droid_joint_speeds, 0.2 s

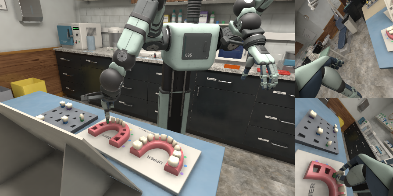R joints 125 8 -28 101 8 -57 137, 329 -441 70, -4 0 -100, -99 -15 4, 4, tips 13 27 104, 13 49 106, 6 37 53, -8 36 47. L joints 145 10 55 117 54 -2 12, 472 46 230, 0 0 -100, -100 0 0, 81, tips 13 10 103, 18 -89 104, 3 -89 105, -11 -90 102. Torso joints 755. Base. Camera 933 -408 395, -90 19 -39, 20 98 2

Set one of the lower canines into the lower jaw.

[-0.11, 0.05, 0.06, -0.05, 0.01, 0.07, 0.04, 1.00, 0.000, 0.000, 0.000, 0.000, 0.000, 0.000, 0.000, 0.000, 0.000, 0.000, 0.000, 0.000, 0.00, 0.00, 0.00, 0.00, 0.00, 0.00, 0.00, 0.00, 0.000, 0.000, 0.000, 0.000, 0.000, 0.000, 0.000, 0.000, 0.000, 0.000, 0.000, 0.000, 0.000, 0.000, 0.000, 0.00]
